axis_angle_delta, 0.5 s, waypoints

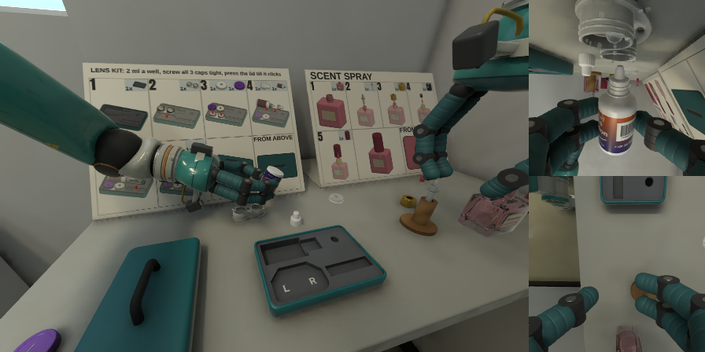R 313 -289 131, -1 0 -100, 100 6 -1, 32, tips 0 -25 145, 12 24 147, -12 24 147. L 467 -95 66, -13 -95 -27, 99 -14 0, 26, tips 0 22 145, 12 -21 146, -12 -21 146. Base. Head -14 26. Camera 194 -23 216, 87 -22 -44, -25 -97 0

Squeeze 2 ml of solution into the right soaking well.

right gripper: 3.2; thumb: 0.0 -0.1 0.0; index: 0.0 0.0 0.0; middle: 0.0 0.0 0.0
left position: 0.0 0.0 0.0; gripper: 1.1; thumb: 0.0 -1.2 -0.4; index: 0.0 1.0 -0.3; middle: 0.0 0.9 -0.3
head: 0.0 -0.1
